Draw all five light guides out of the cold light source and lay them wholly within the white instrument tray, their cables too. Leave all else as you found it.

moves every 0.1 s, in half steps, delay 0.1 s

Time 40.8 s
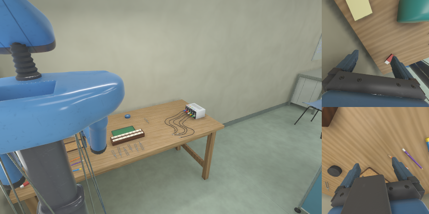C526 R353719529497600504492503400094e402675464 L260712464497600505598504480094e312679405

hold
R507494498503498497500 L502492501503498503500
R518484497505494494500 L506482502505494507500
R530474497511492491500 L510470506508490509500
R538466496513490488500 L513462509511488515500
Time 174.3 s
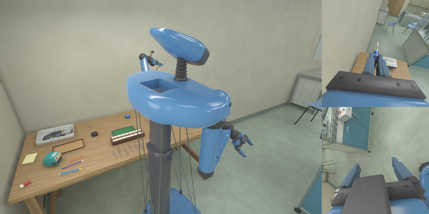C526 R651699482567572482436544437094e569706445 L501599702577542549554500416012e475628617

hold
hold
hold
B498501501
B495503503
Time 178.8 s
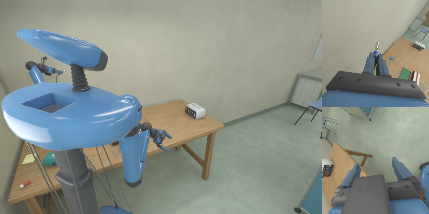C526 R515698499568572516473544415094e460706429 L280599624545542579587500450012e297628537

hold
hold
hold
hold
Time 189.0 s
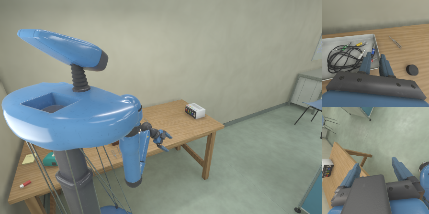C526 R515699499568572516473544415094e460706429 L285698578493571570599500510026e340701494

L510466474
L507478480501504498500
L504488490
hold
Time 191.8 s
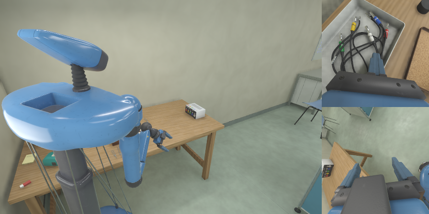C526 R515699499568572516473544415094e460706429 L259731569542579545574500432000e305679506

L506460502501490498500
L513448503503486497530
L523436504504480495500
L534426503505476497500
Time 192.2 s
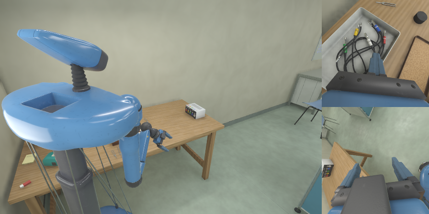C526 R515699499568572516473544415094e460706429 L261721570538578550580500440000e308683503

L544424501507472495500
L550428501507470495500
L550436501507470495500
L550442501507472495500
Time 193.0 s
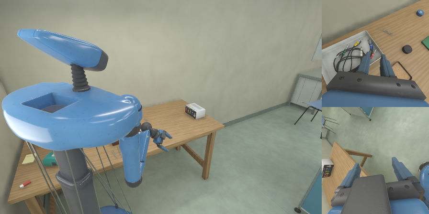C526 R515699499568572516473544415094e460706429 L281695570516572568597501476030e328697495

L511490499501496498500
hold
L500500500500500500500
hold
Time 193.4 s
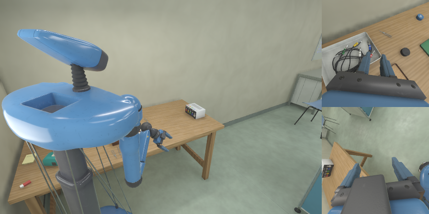C526 R515699499568572516473544415094e460706429 L282694570515571569598500478030e329697495

L500498500
hold
hold
hold
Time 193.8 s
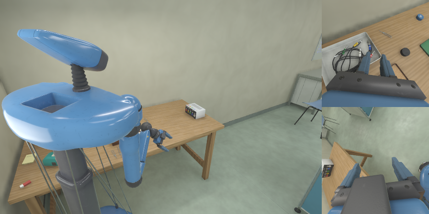C526 R515699499568572516473544415094e460706429 L282694570515571569598500478030e329697495

hold
hold
hold
hold
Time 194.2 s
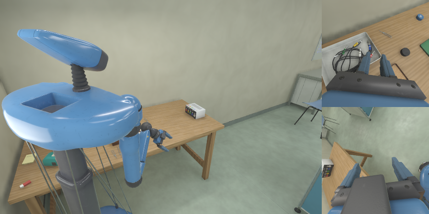C526 R515699499568572516473544415094e460706429 L282694570515571569598500478030e329697495

done
